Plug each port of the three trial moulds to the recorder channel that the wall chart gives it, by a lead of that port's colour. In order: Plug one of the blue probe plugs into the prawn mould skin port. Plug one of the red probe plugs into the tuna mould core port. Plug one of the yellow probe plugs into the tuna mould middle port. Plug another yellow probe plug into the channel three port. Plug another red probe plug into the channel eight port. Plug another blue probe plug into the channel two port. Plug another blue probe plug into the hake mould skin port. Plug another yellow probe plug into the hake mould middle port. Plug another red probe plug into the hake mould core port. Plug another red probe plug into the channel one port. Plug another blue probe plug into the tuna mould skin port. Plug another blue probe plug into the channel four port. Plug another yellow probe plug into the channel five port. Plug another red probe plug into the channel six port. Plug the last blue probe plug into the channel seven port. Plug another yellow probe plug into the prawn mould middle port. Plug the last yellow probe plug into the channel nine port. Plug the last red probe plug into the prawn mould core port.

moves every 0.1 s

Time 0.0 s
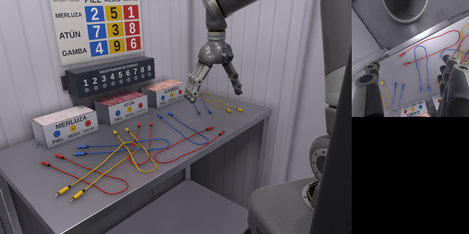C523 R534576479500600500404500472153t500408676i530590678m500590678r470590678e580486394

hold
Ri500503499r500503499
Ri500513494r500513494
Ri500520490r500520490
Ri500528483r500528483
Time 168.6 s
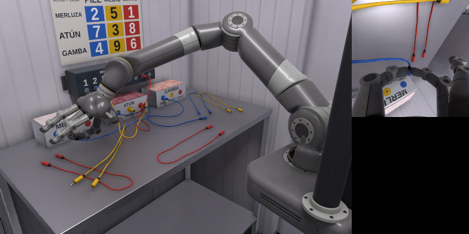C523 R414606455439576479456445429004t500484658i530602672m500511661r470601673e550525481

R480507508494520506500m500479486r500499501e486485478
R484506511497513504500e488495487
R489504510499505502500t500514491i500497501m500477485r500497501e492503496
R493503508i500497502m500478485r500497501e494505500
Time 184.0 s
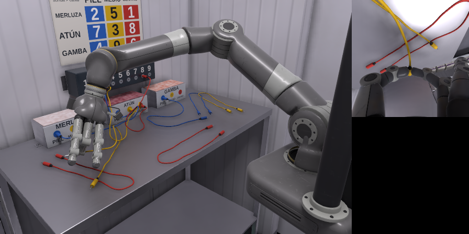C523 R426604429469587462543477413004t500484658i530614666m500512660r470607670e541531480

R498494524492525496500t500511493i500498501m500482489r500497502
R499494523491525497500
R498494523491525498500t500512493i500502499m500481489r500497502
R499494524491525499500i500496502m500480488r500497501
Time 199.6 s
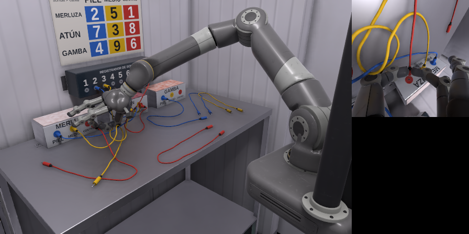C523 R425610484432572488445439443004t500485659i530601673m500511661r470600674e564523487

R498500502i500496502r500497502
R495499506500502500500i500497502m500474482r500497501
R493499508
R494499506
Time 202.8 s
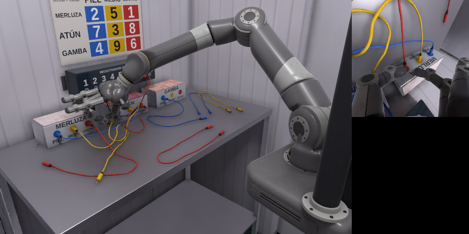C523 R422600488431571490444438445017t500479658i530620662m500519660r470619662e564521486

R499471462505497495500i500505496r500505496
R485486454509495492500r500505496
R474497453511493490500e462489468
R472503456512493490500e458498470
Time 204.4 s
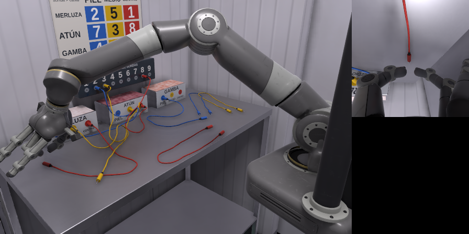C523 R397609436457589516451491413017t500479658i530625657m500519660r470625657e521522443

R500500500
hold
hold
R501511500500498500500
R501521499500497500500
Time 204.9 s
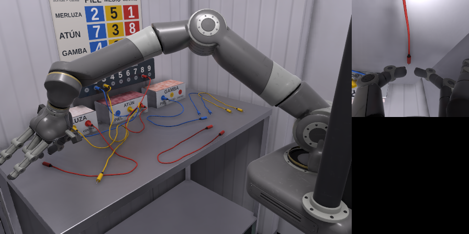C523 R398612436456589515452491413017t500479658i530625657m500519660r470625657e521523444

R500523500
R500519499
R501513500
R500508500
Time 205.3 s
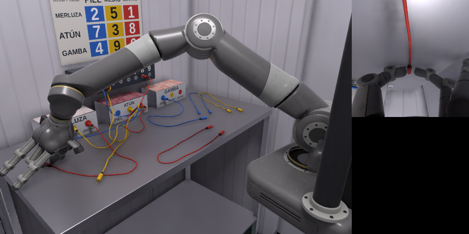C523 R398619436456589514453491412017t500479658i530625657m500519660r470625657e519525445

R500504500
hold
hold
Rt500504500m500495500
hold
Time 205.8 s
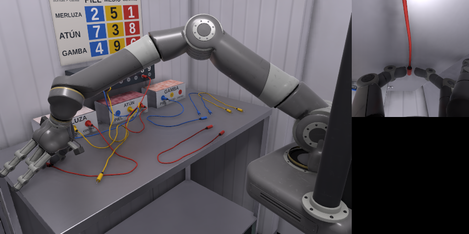C523 R398620436456589514453491412015t500480657i530625657m500518660r470625657e519526445

Rt500504500m500495500
Rt500503500m500495500
Rt500503501m500495500
Rt500503501m500495500
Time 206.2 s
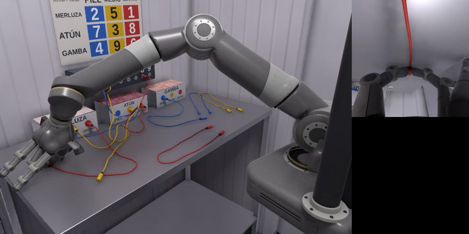C523 R398620436456589514453491412006t500484657i530625657m500513660r470625657e519526445

Rt500501499i500499501m500496497r500499501
Ri500496503r500497503
Rt500503498i500495504m500494497r500496503
Ri500495504
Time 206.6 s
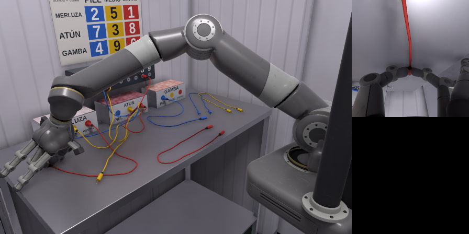C523 R397620436456589514453491412005t500484658i530621660m500512660r470622659e519526445

Rt500504499i500495504r500497502
Rt500505498i500493505m500493497r500493506
Ri500492506m500492496
R500500501t500506497i500492506r500492506
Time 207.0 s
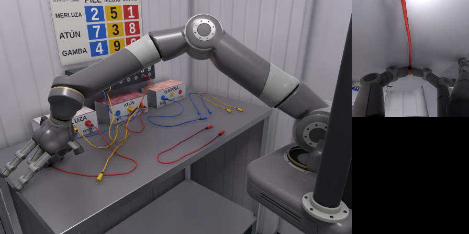C523 R397620436456589514453491412005t500484658i530617663m500512660r470616664e519526445

R500499501m500490495r500497502
R500498501t500507496i500492505
R501495501i500493505m500489494r500498501
R501490500t500508496m500488494
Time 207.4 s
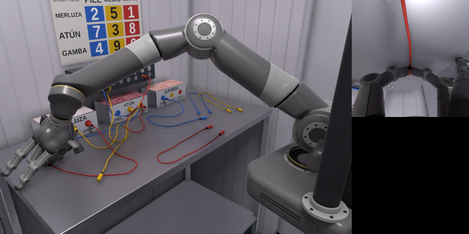C523 R398619436456589514453490412004t500484658i530612667m500512661r470612667e520525445

R502482499t500508495m500487493
R502475499t500509495i500497502r500496502
R506468504498501501500t500508495i500495503r500494504
R511461511494502503500i500493504r500492505e522483515
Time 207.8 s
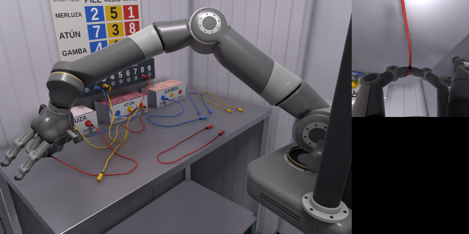C523 R399609436456589513453490413004t500484658i530607670m500512661r470607670e523521445

R517460521490502505500t500509495i500493504m500486492r500492505e532479523
R522466532485503508500t500510494i500493503m500484490e540476524
R525475538482504509500t500511493i500495503m500483489e545478526
R526480541481505510500t500512493i500496502m500482489e545483528
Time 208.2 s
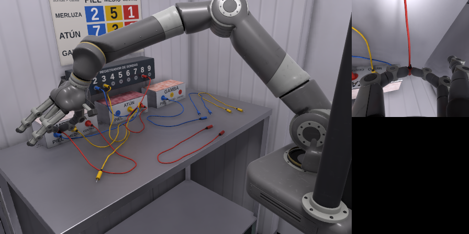C523 R407594448447585498451468419004t500484658i530599674m500511661r470600674e540511455

R526483541481505512500i500499500m500481489e544490530
R526485541481505512500t500513492i500502499m500481488r500501499e544497533
R526485540481505512500m500480488e543503535
R525485540482504513500m500479486e543508537
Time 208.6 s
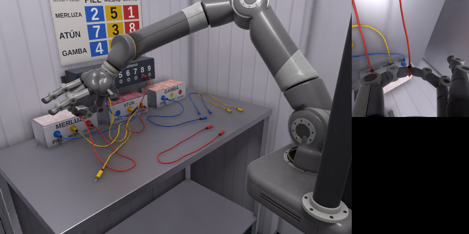C523 R418586466433572481452439437004t500484659i530600674m500511661r470600674e558508469

R525486540483504514500t500514491e543514538
R524487543482505514500e545525543
R522488545482505515500t500515490i500499500m500478485r500499501e545537547
R515492544485504514500e536542544
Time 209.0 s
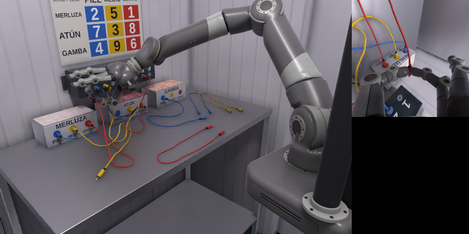C523 R427580484419551471463417459004t500484659i530600674m500511661r470601674e576517486

R506496540489503511500t500516490i500498501m500476484r500497501e522541535
R497502529494502507500
R494505518497501503500t500516489i500497501m500475483
R494504508t500517488i500497501m500475482r500498501
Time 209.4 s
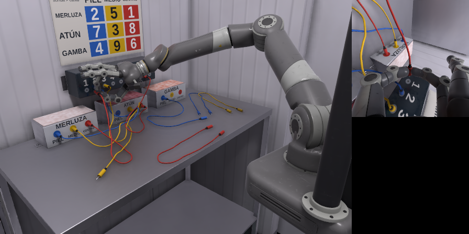C523 R427580497413539469471409469004t500484659i530598675m500511661r470597675e580530496

R495502504t500514490i500496502m500479486r500496502
Rt500511494i500494503m500483490r500493503
R499500500t500509495i500496502m500486492r500495502
Ri500498501r500499501
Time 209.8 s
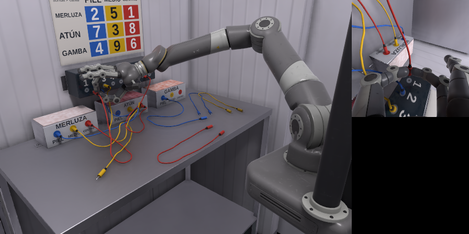C523 R425580498413539469471409469004t500484659i530592677m500511661r470592677e579531497

Ri500501499r500501499
hold
hold
R490500507498500502500
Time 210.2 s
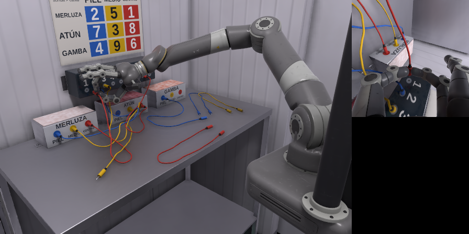C523 R425580498413539469471409469004t500484659i530593677m500511661r470593677e579531497

R482501514496500503500i500501500r500502500
R484503513496499502500
R492501507
R497499504t500510493m500484490
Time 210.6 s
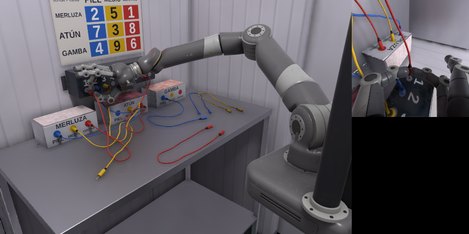C523 R419581502413535466474407474004t500484659i530594676m500511661r470595676e573537499

R497500503t500512492m500481488
R497500503t500514492m500479487
R498500503t500515491m500477485
R500499503t500516489m500475483
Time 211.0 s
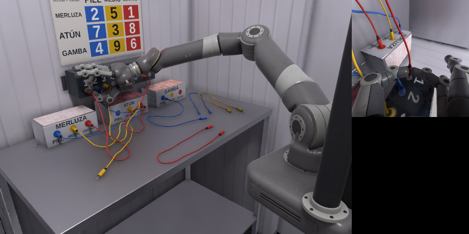C523 R418581503412535466473407474004t500484659i530594677m500511661r470595676e572538499

R500499503t500518488m500473481
hold
R500499502
R500499503
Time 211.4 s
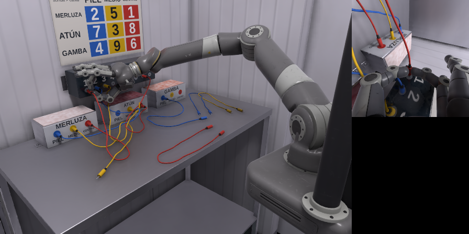C523 R418580504412535466473407474004t500484659i530594677m500511661r470595676e572538499

R500499504
hold
hold
R500499503
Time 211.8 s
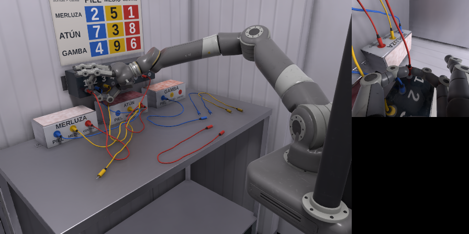C523 R418580504413535466473407474004t500484660i530594677m500511661r470595676e571538499

hold
hold
R499499505
R497499507
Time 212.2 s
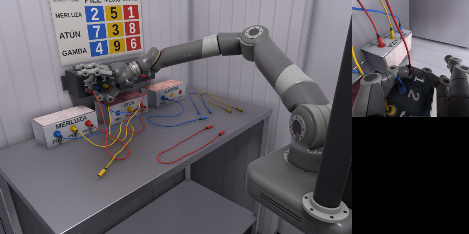C523 R418580505413535466473407474004t500484660i530594677m500511661r470595676e571538499

R496499508501501501500
R496499507
R496499508
R495499508
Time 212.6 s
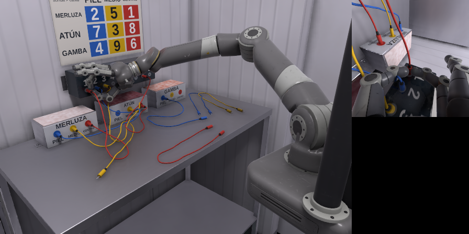C523 R417580506412534466474407473004t500484660i530594677m500511661r470595676e570539499

R494499509
R494500508
hold
hold
hold
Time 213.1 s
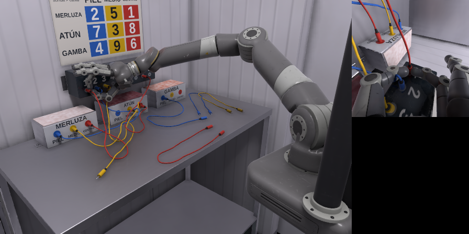C523 R416580507412534467474407474004t500484660i530594677m500511661r470595676e569539499

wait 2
R499500502500499500500t500517489i500503499m500475483r500502499
R500500500t500509493i500514493m500487490r500513493
Rt500499498i500521487m500501497r500517491
R501500500t500495499i500522486m500508499r500521487
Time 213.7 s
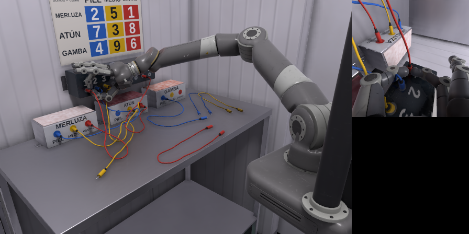C523 R416580507412534467474407474004t500484659i530606671m500511660r470605671e569539499

R501499500t500494499i500516489m500509499r500517488
R502499499t500494499i500511491r500513490
R512499492t500496499m500503500r500508493
R524497484i500503497m500500501
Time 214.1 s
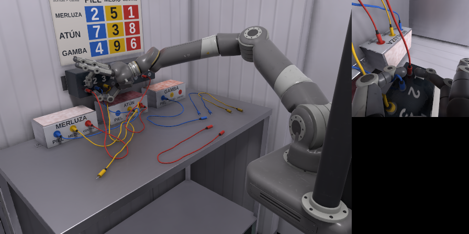C523 R417580506412534467474407474017t500479658i530622660m500519659r470622659e572538499

R536493472i500503497
R542490463501500499500i500503497r500504496
R548482468503505494500t500501501i500503497r500505496e549460478
R550477480505509490500i500503497e545447463
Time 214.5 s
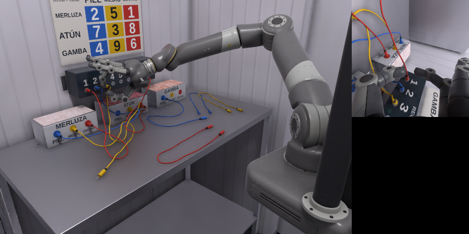C523 R436575494412538471470409473018t500477657i530619662m500519660r470622660e592527496

R546486492506512486500t500502501i500503497e531443452
R540498503505514484500r500501499e516446446
R536504508505514483500t500501500i500503497e505451443
R538504510504514482500i500504497e497455440
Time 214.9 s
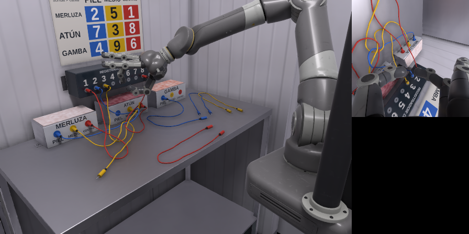C523 R453573494417555490449418473017t500479658i530617664m500519660r470625656e603504474

R538503510503515481500e492461440
R539504511502517480500e488468443
R542505512501518478500i500505496e482474445
R545506514500519477500i500505496e475479448
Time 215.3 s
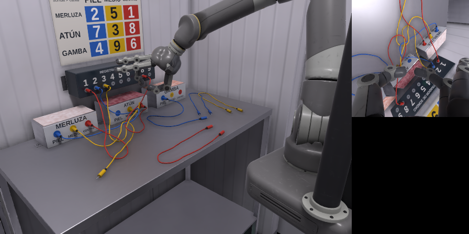C523 R473576500439578513421440487017t500479658i530621661m500519660r470625657e599490449

R549506516497521475500i500504496
R552505516495522474500
R551504517493524476500i500503497
R548504517492526479500i500503497
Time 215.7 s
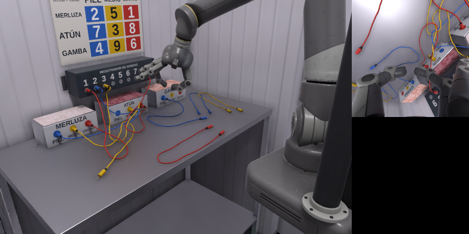C523 R496579507475595521406471519017t500479658i530621660m500519660r470625657e591486438

R540505516492529484500
R531505514493532489500
R523505511496534494500
R518504510498534497500i500503497
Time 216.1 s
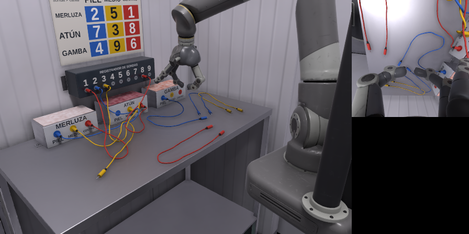C523 R511582514500599517422490562017t500479658i530621661m500519660r470625657e587488446

R515503508499534498500e497504511
R514504508500534499500e497504511
R513504509500534499500i500503497
R513504508500533499500
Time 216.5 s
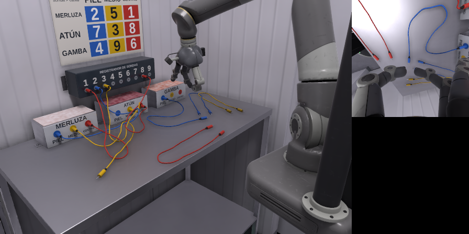C523 R517583518509599513464492593017t500479658i530619662m500519660r470625657e586490450

R513505509500533499500i500503497
R513505510501533499500i500503497
R511506511500533498500i500503497
R508506512500533497500i500503497
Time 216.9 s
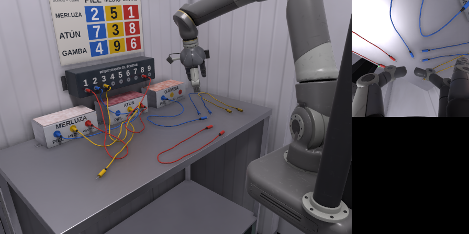C523 R523585522516598506514492599017t500479658i530617664m500519660r470625657e583492455

R507508515499533496500
R506509516498533495500i500505496e490518529
R504510518497532494500e487523534
R502511519495532493500e483526535
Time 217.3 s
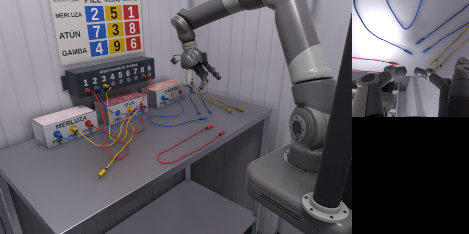C523 R525588528523597495555491583017t500479658i530617664m500519660r470625657e578500467

R501511520494532493500i500505496e482530535
R501512521493531494500i500505496
R503514522492531495500
R503516521492531496500
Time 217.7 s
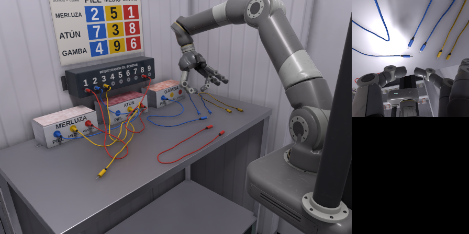C523 R525594537524593471590490542017t500479658i530623658m500519660r470625657e570514482

R502520519493528497500i500502498
R502525515494523498500
R501527510496514499500
R501525506
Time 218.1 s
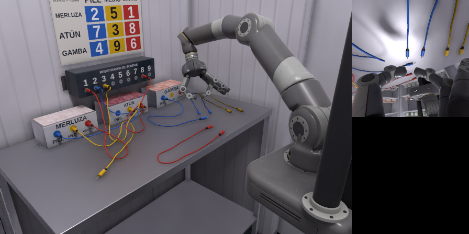C523 R526603543516589456599488512017t500479658i530623659m500519660r470625657e567528492

R500516501
R500506498
R500501498
hold
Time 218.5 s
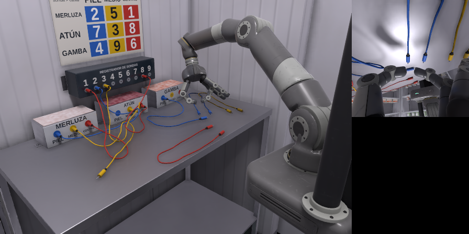C523 R526609544515588456599488510017t500479658i530623659m500519660r470625657e568529493

hold
R500511499e504502503
R500521498500499500500e505505505
R500523499
